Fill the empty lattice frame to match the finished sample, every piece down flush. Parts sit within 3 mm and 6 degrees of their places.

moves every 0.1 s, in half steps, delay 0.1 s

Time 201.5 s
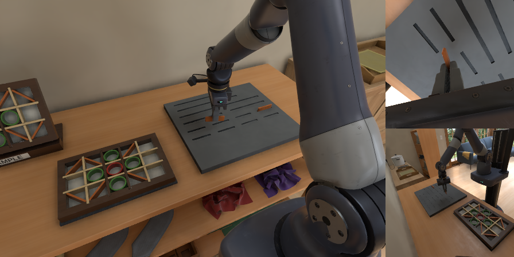C543 R516627403500600500494500600005e538508348

R402498463500518502500
R402498463500518502500
R402498463500518502500
R400500463500518502500
R400500463500518500500
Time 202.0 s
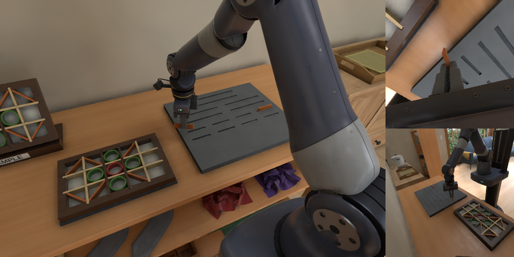C543 R488627393500600500511500599005e524510343

R402502463500520500500
R403506466500520502500
R422516472500518502500
R446524477500516502500
R470526487500514502500
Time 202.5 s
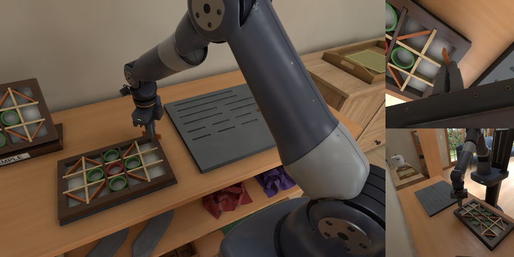C543 R461630383501600500531500595005e508518339

R489520495500510500500
R498512498500506500500
R502506498
hold
hold
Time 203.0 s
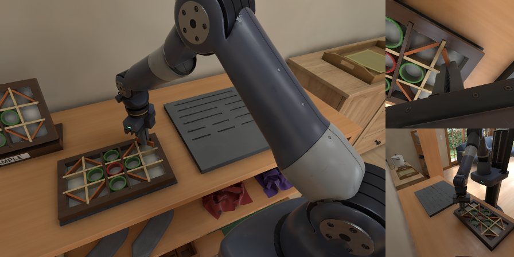C543 R458635382501600499537500593005e506521340

hold
hold
hold
R504498501
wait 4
R502502498
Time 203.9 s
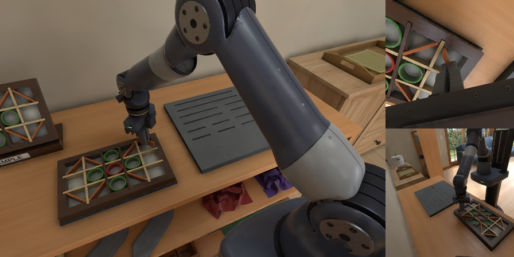C543 R458635383501600499537500593005e506521340

R500506498
R500510498
R502510498
R504510499
R502510498
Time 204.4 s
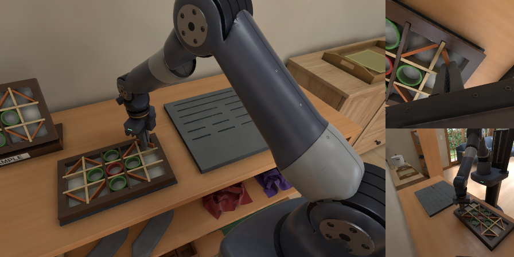C543 R458638382500600500537500593005e505522341

R502510498
R502510500
R502508500
R502508500
R502508498
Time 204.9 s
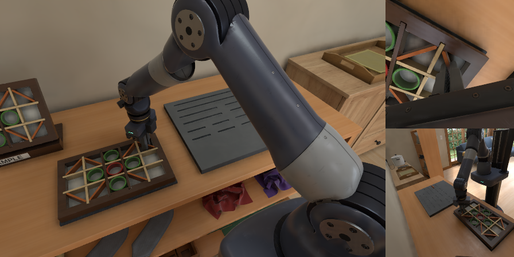C543 R458641383501600499537500593005e504524342

hold
hold
R502500498500500500517
hold
R502498498
R502492498
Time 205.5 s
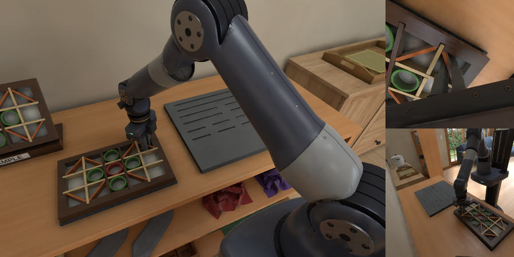C543 R458641383501600500537500593014e504524342

R502470498
R506452501
R528452511502496502500
R554466523500492500500
R578480534500488500500
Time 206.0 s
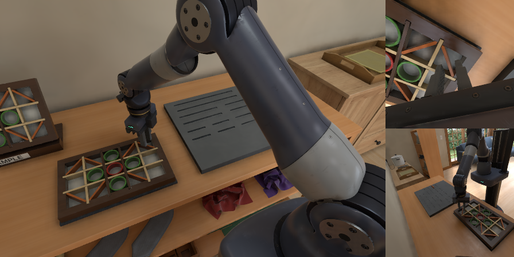C543 R460634383500600500536500593022e508519340

R590490539500484500500
R595494542500482500500
R595498542500482500500
R595500542500484500500
R595498540500484498500
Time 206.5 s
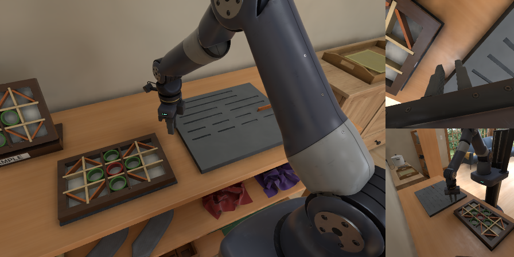C543 R483631394500600500522500598022e520513345

R595498540500482498500
R595498542500482500500
R593498542502484500500
R595498540502484498500
R594500540500484498500
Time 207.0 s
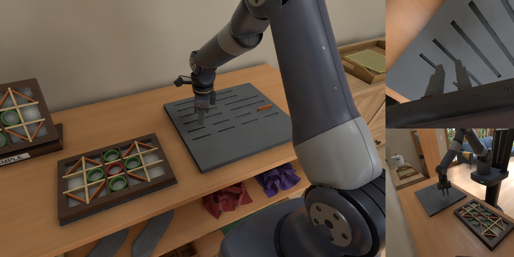C543 R511631407500600500504500600022e536512352

R593500542500482500500
R593498542500482500500
R595498540500484498500
R594500540500484498500
R593500542500482498500
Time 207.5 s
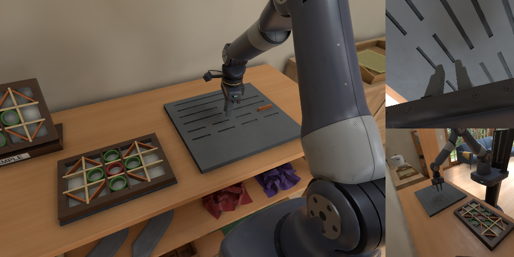C543 R534631417500600500490500599022e547513357

R593498542500482500500
R594498540500484500500
R594500540502484498500
R590502539502484498500
R578504534500484500500
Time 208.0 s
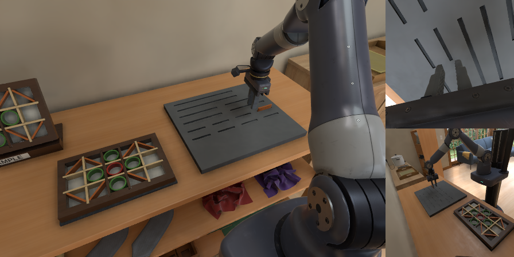C543 R562631430500600500472500596022e562520364

R560508526500484500500
R540512515500486498500
R521512507500490498500
R508506502
hold
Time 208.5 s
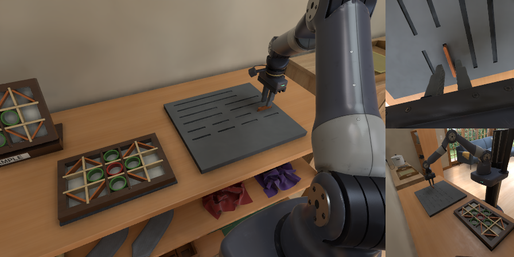C543 R574634436500600500461500592022e567525368

R500498498
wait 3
R498500498
R497500497
hold
hold
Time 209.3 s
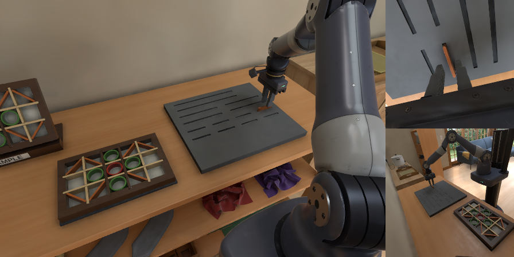C543 R574634436500600500461500592022e567525368

hold
R500516498
R500530498500500502500
R500530498
R500518498
hold
